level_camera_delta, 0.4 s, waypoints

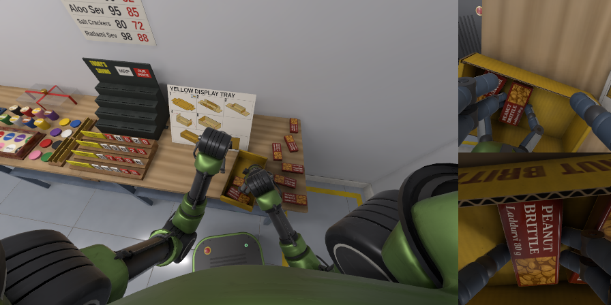R 72 746 292, -25 96 8, -35 -1 -94, 41, tips 0 -29 145, 12 29 147, -12 29 147. L -31 602 333, 0 100 0, 9 0 100, 64, tips 0 41 145, 12 -40 147, -12 -40 146. Base. Camera 769, 0 85 53, 100 0 0

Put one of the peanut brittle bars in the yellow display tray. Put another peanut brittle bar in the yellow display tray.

R504426505500502500515t500491500i500509500m500509500 L500500500500500500501t500500500i500499500m500499500 B500500500
